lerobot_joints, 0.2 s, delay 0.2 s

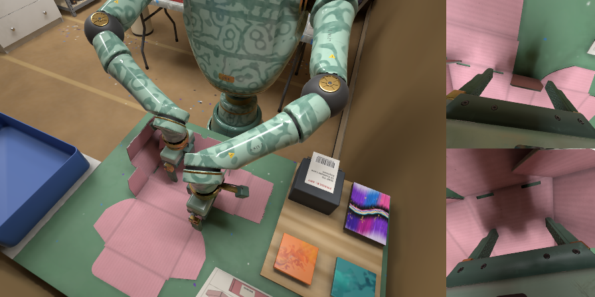R joints 85 7 -109 76 106 -80 4, 471 -6 835, 0 0 -100, -100 -2 0, 100. L joints 81 18 -93 59 109 -92 -19, 571 137 863, -2 0 -100, 100 1 -2, 110. Torso joints 347. Base. Camera 779 269 1474, -53 -23 -81, -42 91 1
{"right_j1.pos": 84.8, "right_j2.pos": 6.7, "right_j3.pos": -108.9, "right_j4.pos": 76.0, "right_j5.pos": 105.9, "right_j6.pos": -80.0, "right_j7.pos": 4.2, "right_grip.pos": 91, "left_j1.pos": 80.9, "left_j2.pos": 17.6, "left_j3.pos": -92.5, "left_j4.pos": 59.4, "left_j5.pos": 109.2, "left_j6.pos": -92.3, "left_j7.pos": -18.8, "left_grip.pos": 100, "t1.pos": 347.0, "forward.pos": 0.0, "left.pos": 0.0, "turn_left.pos": 0.0}

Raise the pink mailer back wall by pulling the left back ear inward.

{"right_j1.pos": 83.4, "right_j2.pos": 7.0, "right_j3.pos": -109.3, "right_j4.pos": 75.7, "right_j5.pos": 104.6, "right_j6.pos": -78.8, "right_j7.pos": 3.2, "right_grip.pos": 91, "left_j1.pos": 81.6, "left_j2.pos": 20.3, "left_j3.pos": -93.1, "left_j4.pos": 66.0, "left_j5.pos": 110.5, "left_j6.pos": -93.9, "left_j7.pos": -14.4, "left_grip.pos": 100, "t1.pos": 346.2, "forward.pos": 0.0, "left.pos": 0.0, "turn_left.pos": 0.0}
